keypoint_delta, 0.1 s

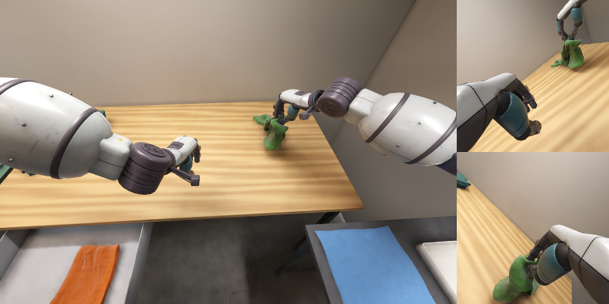R 211 475 594, -10 97 23, -42 -25 87, 3, tips 24 49 152, 33 73 155, 6 73 154. L -121 504 383, 4 98 20, -16 21 -97, 30, tips 21 -33 153, 30 -83 154, 6 -84 154. Base. Head 0 49. Camera 1498, 0 75 66, 100 0 0

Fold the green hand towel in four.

R493464488493498511497499503t502532485i497475489m501489494 L500500500499501496501500504t500500500 B500500500
